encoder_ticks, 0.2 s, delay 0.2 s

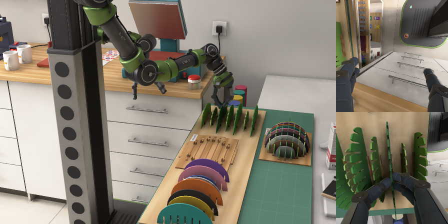R joints -56 24 72 -33 -74 -121, 452 220 94, 0 0 -100, -100 0 0, 0, tips 0 -9 146, 12 8 147, -12 8 147. L joints 2 -60 143 -1 -105 -3, 110 223 111, 31 0 -95, -95 0 -31, 126, tips 0 75 145, 12 -74 147, -12 -74 147. Torso joints 671. Base. Camera 768 -1591 859, -27 87 -40, 96 29 -2
1415,2325,2865,1667,1208,666,0,0,-9,146,12,8,147,-12,8,147,2076,1363,3675,2037,855,2019,126,0,75,145,12,-74,147,-12,-74,147,671,0,0,2048

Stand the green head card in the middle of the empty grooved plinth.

1454,2260,3007,1698,1159,588,0,0,10,136,12,-8,140,-12,-6,140,2069,1363,3675,2039,855,2026,126,0,75,145,12,-74,147,-12,-74,147,671,0,0,2048
